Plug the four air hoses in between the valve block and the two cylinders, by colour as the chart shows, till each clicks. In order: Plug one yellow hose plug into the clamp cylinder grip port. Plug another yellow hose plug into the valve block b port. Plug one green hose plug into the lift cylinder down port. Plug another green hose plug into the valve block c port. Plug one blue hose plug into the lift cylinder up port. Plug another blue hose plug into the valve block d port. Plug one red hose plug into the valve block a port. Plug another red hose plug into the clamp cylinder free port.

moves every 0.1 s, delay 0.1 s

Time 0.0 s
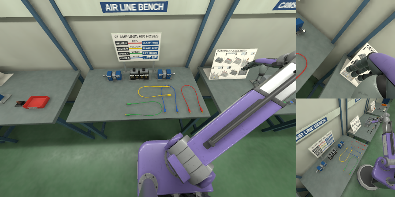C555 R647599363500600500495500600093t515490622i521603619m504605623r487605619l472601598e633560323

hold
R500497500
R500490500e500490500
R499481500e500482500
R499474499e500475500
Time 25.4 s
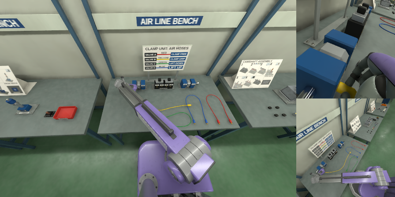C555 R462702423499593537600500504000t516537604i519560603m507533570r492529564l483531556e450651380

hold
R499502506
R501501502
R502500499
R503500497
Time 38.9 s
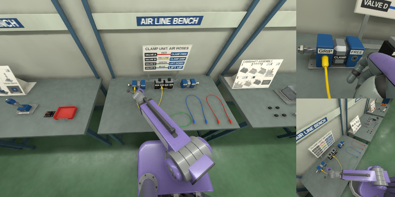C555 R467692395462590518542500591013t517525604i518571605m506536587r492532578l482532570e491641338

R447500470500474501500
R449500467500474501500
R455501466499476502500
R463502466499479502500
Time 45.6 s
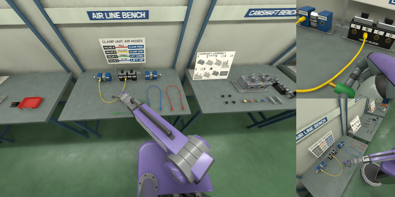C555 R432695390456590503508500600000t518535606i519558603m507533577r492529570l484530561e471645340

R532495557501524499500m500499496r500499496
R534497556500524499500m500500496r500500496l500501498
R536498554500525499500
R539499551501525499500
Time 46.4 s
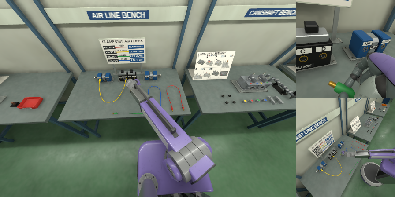C555 R463693431468590529569500573000t518535606i519558603m507533570r492529564l483531556e474644371

R561500521500525499500
R563501516500525499500
R564501514500524499500
R564502514500524499500
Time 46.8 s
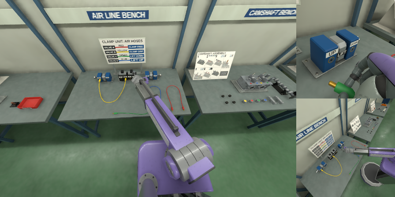C555 R488694440480591538589501545000t518535606i519558603m507533570r492529564l483531556e484644382

R564505514500524499500
R557509514499522499500
R548514515499518499500
R533516516500513499500t503528473i506476480
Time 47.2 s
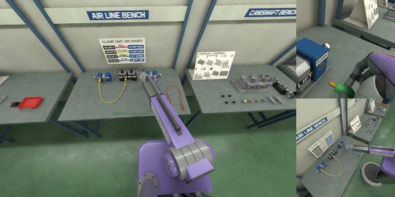C555 R513696446493591541599500516000t518535606i519558603m507533570r492529564l483531556e496646392

R516514514
R504509509
R501503504
hold
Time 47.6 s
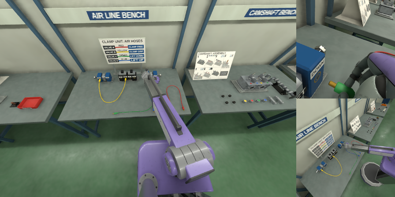C555 R519701451497591542600500508000t518535606i519558604m507533570r492529564l483531556e500651401

R501499499
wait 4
R501498498t503528472
hold
hold
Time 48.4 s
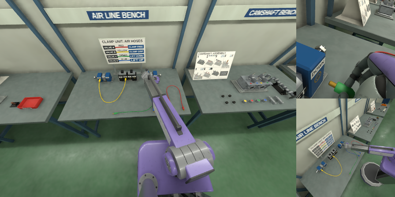C555 R519701451497591542600500508000t518535606i519558604m507533570r492529564l483531556e499651401

hold
R502499504498499500500
R503499508496497500500
R503499512
R502499512498498500500
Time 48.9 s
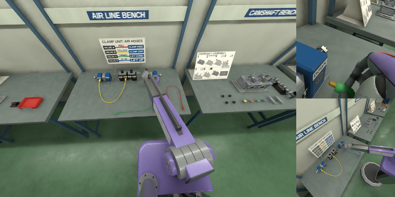C555 R519702452497592539600500509000t518535606i519558604m507533570r492529564l483531556e500651403

R501499509
R500499505t503528471i506476481
R500499504
R500499506
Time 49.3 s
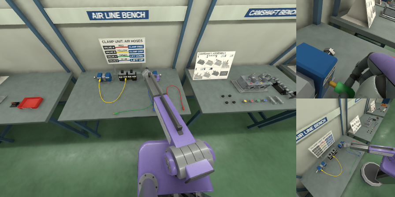C555 R519702456496593537599500511000t518535606i519558604m507533570r492529564l483531556e500651407

R499499508
R498499509
R497500511
R496501511
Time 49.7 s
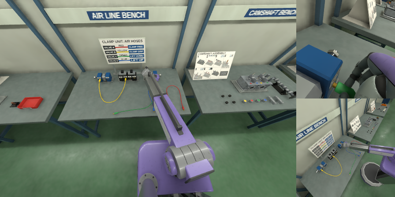C555 R519702459496593537599500511000t517535605i519558604m507533570r492529564l483531556e500651411

R496501512
R497502512t507527478i507475477
R497502509
hold
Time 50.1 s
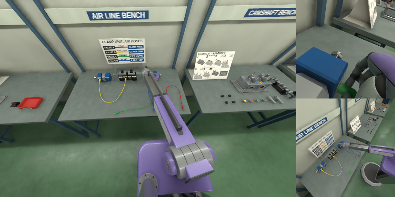C555 R518702462496593538599500510000t514536604i519559603m507533570r492529564l483531556e499651414

R499501505
R501500501
R502500498
R503500496
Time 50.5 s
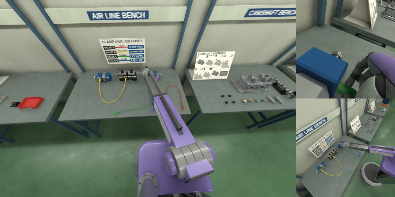C555 R518702462496592538599500511000t515536605i519559603m507533570r492529564l483531556e499651413

R502499496
R502499497
hold
Rt504527476
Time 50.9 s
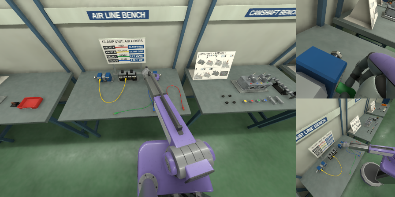C555 R519702460496593537599500511000t517536605i519559603m507533570r492529564l483531556e500651411

hold
R502499498t502516490i503486491r500500499
R502499499t501500500i500499500r500499500
R502499500t500499500i500501500r499500500
Rr500500499
Rt500499499i500501499r500500499
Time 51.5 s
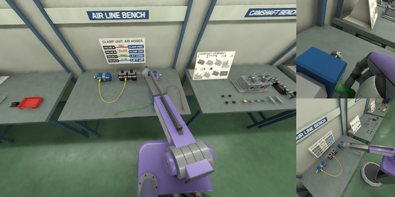C555 R519701461496593537599500511000t517535606i519560604m507533570r492528564l483531556e500651412

Ri500501500
Rt501496499i500503500
Rt501497499
R501493498t501494499i499505501m500500504r500500503l500500502
R500486495t500493500i498507502m500502508r500500505l500499506
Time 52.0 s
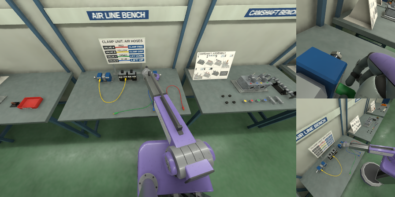C555 R519702461496593537599500511003t517531605i519563603m507533570r492528564l483531556e500651412

R493478486500496501500t500495500m499502509r500502508l500500506
R485475476500490501500i499504501m499503509r500501506l500501510
R474481464501483500500m499502505r500501505
R466491457501479500500m500501503l500501505
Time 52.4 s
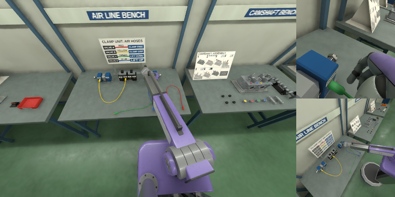C555 R514693454492593537598500520013t518525604i517570605m506535581r492529573l482531565e499644405

R461497454501476501500m500501503r499501503
R460498453501475501500l500501502
R460499453501475501500r500501502l500501502
R459499452501475501500m500500502r500501502l500501502
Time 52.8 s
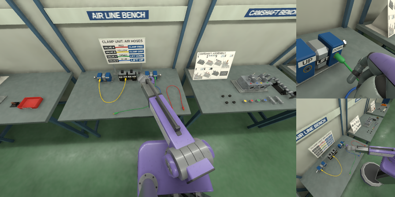C555 R498692436480592534586500551013t518525604i517570605m506536584r491530577l482532568e495642381

R459499452500474501500r500501501l500501502
R458499452500474502500m500500502
R458499452500474502500m500500502
R458499453500474502500
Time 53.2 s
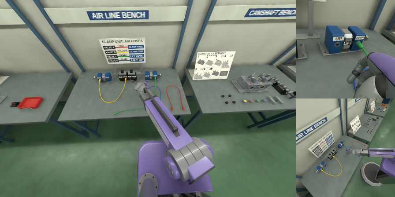C555 R480692416469592525563500578013t518525604i517570605m506536586r491531578l482533570e492642360

R456499453500473502500
R456500453500473502500
R455500454500474502500
R455500455500474502500
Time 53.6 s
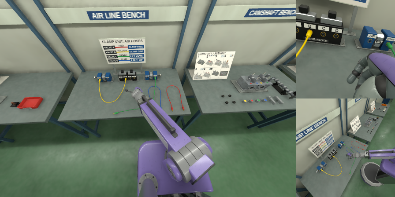C555 R462692396461591513530499595013t517525604i517570605m506536587r491532578l482533570e490641343

R454500456499473502500
R453502456499473502500
R453506456499474502500
R456510456499474502500
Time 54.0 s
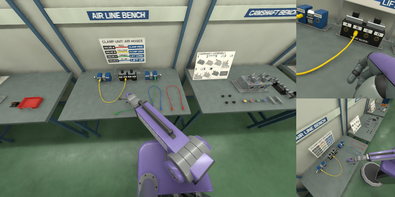C555 R443693378458591498494500600013t517525604i517570605m506536587r491532578l482533570e485642333

R464515458499477502500
R473518463499481502500
R485517472499488502500
R495512483499494501500
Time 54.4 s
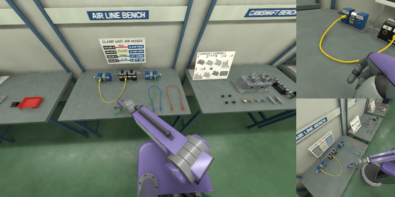C555 R429699361459590486466500594013t517525604i517570605m506536587r491532578l482533570e479647327

R501507493
hold
R501500500
hold
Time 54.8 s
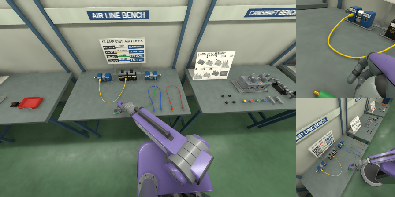C555 R429702358459590484463500593013t517525604i517570605m506536587r491532578l482533570e479649325

hold
R498500498
R494503496
R489507493500502500500
R485511490500503501500
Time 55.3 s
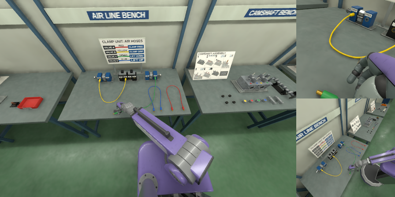C555 R427703357459590484464500593013t517525604i517570605m506536587r491532578l482533570e478650324

R488517491
R493521494500501500500t500502500i500498500
R498518498t500505500i501495500
R500511499
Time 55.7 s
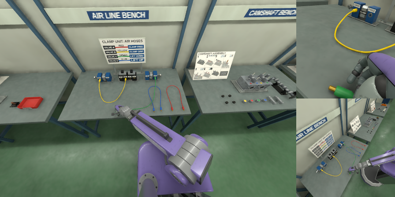C555 R423710354458590485466500594012t518526604i517570605m506536587r491532578l482533570e474656322

R501504500i501495499
R501501500t500502499i500495499
Rt500502499i500495499
Ri500495499
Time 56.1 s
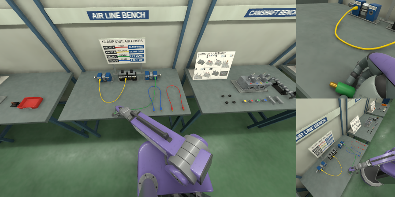C555 R423712355458590485466500594004t518530604i518563605m506536587r491532578l482533570e473658322

Rt500503500i501495499
Rt500503500i500499500
Rt501504498i501495497r500500499
Rt502515492i503485490m500499497r500499496l501499498
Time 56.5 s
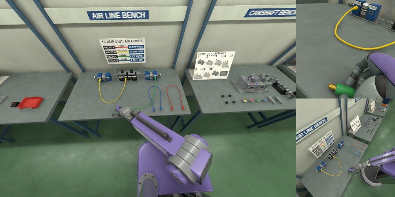C555 R423712355458590485466500594001t517532604i519560605m506536587r491532578l482533570e473658322

Rt503524484i506477480m500498496l501499496
R501500500t503527481i506476478m500498496r500499496l502499496
Rt503529478i506476479m500498496r500499496l502500496
Rt503530477i505478482m500498496r500499496l502500496
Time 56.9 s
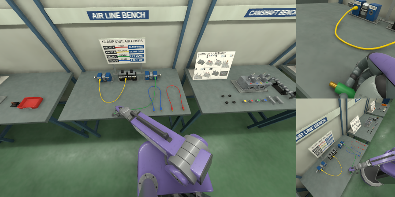C555 R423712355458590485466500594000t519533605i520557601m506534583r492531575l483532566e473658322

Rm500499496r500499496l501499496
Rt503529476i506477481m500499496r500499496l501499496
Rt503528475m500499496r500499496l500499496
R500498501m500499496r500499496
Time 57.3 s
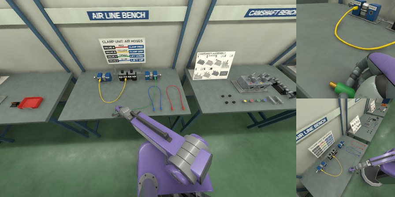C555 R423712355458590485466500594000t518535606i519558603m507533578r492529571l484531561e473658322

R500493501i506476480m500499496r500499496l500500497
R502482503500501500500m500499496r500500496
R505470506499504500500
R511463514498510500500t503527474m500500497r500500497
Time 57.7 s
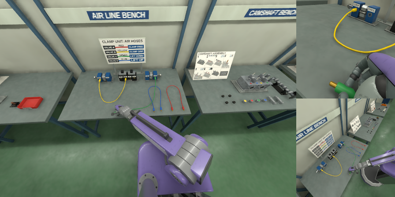C555 R423708355458590485467500594000t519535606i519558603m507531573r492528566l483531557e473656322

R518463524498517500500
R526470533497523500500
R532482537496527499500m500501498r500501497
R535492539496530499500
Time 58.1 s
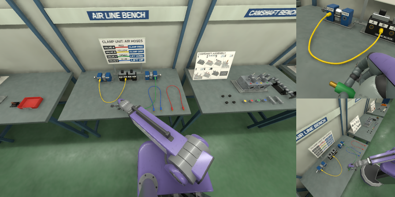C555 R431695366456589492492505600000t519535606i519558603m507532571r492528565l483531557e475644324

R535498540496531500500
R535499541496531500500
R535500541496530500500
R535500541497530501500
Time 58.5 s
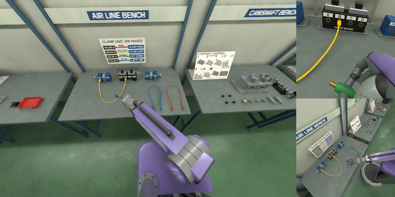C555 R445693383455589505533512594000t519535606i519558603m507532570r492529564l483531556e477641333

R534500540497530501500
R531498538497529501500t503527473i506476480
R528497534497526501500
R522498526498519501500
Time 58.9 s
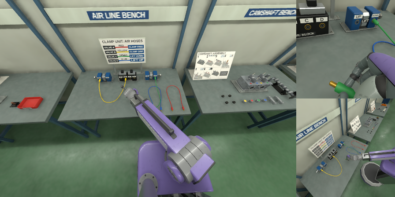C555 R458693399458589518567517573000t519535606i519558603m507532570r492529564l483531556e477640345

R515498517499513501500
R509498509500508500500
hold
hold
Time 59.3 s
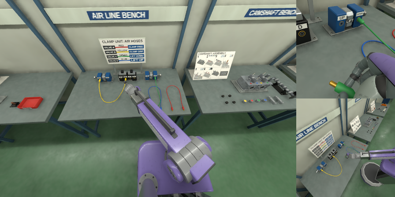C555 R463693405460589524578519560000t519535606i519558603m507532570r492529564l483531556e477639353

hold
hold
Rt502527472i506476481 B505507500
R501499500 B513518500
B521530500
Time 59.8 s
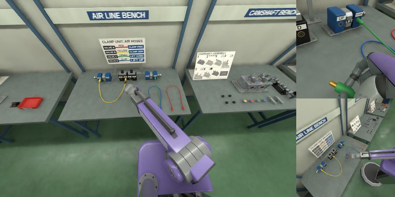C555 R463692406460589524578519560000t519535605i519558603m507532570r492529564l483531556e476639354

B528540500
B532545500
B531545500
B529542499
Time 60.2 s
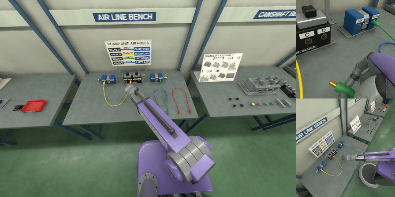C555 R463693405461589524578518560000t519535605i519558604m507532570r492529564l483531556e477639353

B524534499
R503498499500500501500 B517523500
B508511500
hold
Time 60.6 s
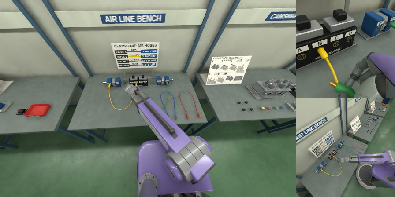C555 R464693405460589524578519560000t519535605i519558604m507532570r492529564l483531556e479639353

R501498498
hold
hold
hold
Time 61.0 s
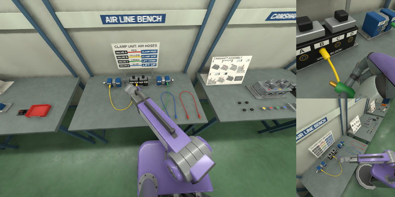C555 R463693405460588524578519560000t519535605i519558604m507532570r492529564l483531556e477639354

hold
R504500503500503500500t502527471i506476482
R509501507499507501500
R516501515499514502500
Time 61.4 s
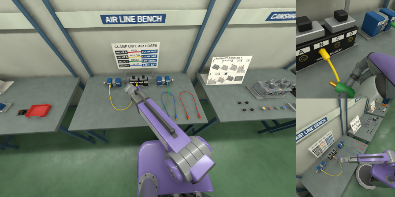C555 R464693406461589525579519558000t519536605i519558604m507532570r492529564l483531556e477639354

R523500522498520503500
R529501529498526503500
R532503533498529503500
R526511531499524503500
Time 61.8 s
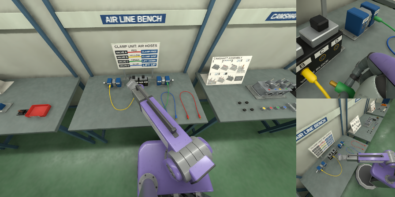C555 R474694416466588533592524532000t519536605i519559604m507532570r492529564l483531556e478640364

R518519527500517502500
R510519520500509501500
R503512513
R501505506
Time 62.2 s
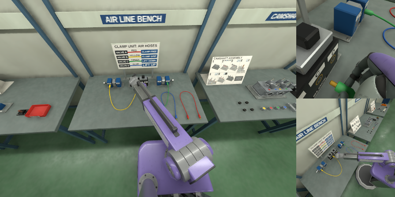C555 R480700427471587539596527512000t519536605i519559604m507532570r492529564l483531556e479645378

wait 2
R501499499
hold
R500499502500499500500
R499499506499497500500
